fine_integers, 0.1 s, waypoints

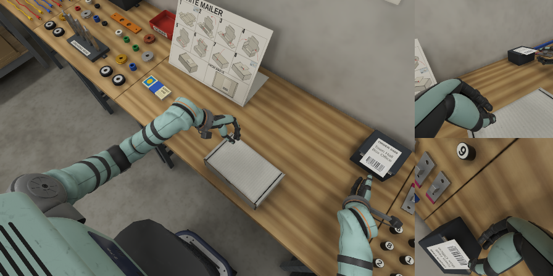R 660 -318 927, 99 10 0, 0 0 -100, 27, tips 13 19 104, 18 59 106, 4 58 105. L 510 62 989, -6 -52 -85, -99 12 0, 4, tips 13 -31 104, 17 -48 106, 3 -47 105. Base. Camera 213 -143 1678, 32 35 -88, 63 -77 -8
65999,-31810,92685,-12557,11304,-11360,2680,1289,1941,10417,1810,5929,10555,399,5834,10503,50969,6188,98860,17815,-20020,5042,404,1292,-3095,10446,1739,-4768,10554,335,-4750,10500,0,0,0

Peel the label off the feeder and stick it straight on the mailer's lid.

67060,-31870,92596,-12551,11316,-11346,2748,1285,1916,10413,1813,5934,10554,446,5771,10492,51022,6168,98823,17766,-20022,5155,439,1302,-3060,10456,1738,-4789,10560,335,-4741,10496,-33,-6,-1
